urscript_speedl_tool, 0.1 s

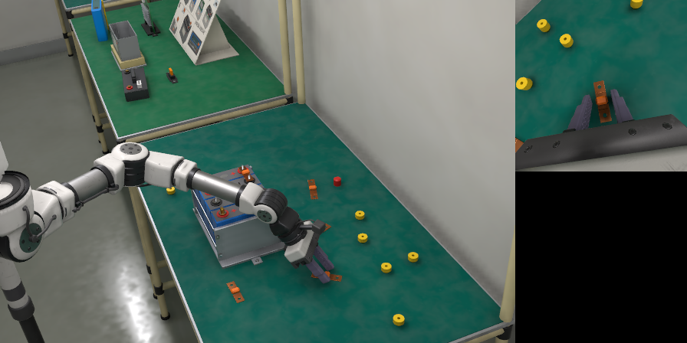R 70 1142 1210, 54 82 -17, -29 0 -96, 36. Base. Camera 1160, -5 57 82, 100 8 0

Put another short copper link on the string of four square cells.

speedl(in_tool([-0.003, -0.002, 0.004, 0.00, 0.00, 0.00]), a=5)
rq_move(248)
set_base([0.000, 0.000, 0.00])
